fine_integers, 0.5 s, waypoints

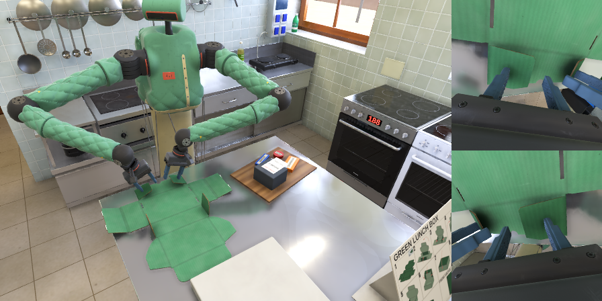R 640 -287 43, -5 37 -93, 12 -92 -37, 60. L 623 -168 43, 5 -37 -93, 12 -92 37, 59. Base. Camera 1715 -339 938, -76 31 -57, 37 93 1
64020,-28708,4256,-27584,-1724,363,6044,62298,-16841,4322,27565,1790,324,5950,0,0,0

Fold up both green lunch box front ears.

64123,-29652,5088,-27882,-1743,327,6021,62280,-15919,5207,27880,1820,286,5952,-2,-6,0
